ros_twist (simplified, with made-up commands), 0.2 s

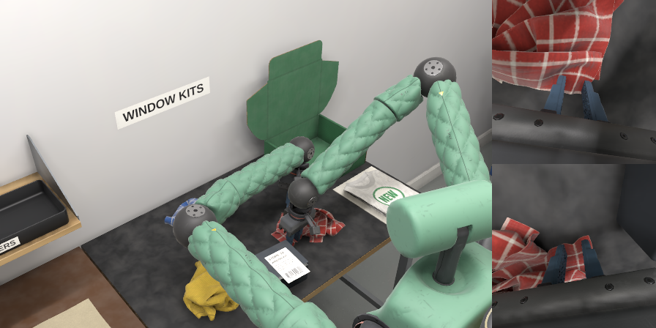R 598 -100 14, 14 1 -99, -7 100 0, 24. L 704 -201 15, -16 24 -96, 85 53 -1, 26. Base. Camera -289 776 1223, 63 -50 -59, -62 -78 -2

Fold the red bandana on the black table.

right_twist: {linear: {x: 0.000, y: 0.000, z: 0.000}, angular: {x: 0.00, y: 0.00, z: 0.00}}
right_gripper: {position: 0.020}
left_twist: {linear: {x: -0.001, y: -0.002, z: 0.000}, angular: {x: 0.00, y: 0.00, z: 0.00}}
left_gripper: {position: 0.021}
cmd_vel: {linear: {x: 0.000, y: 0.000}, angular: {z: 0.00}}
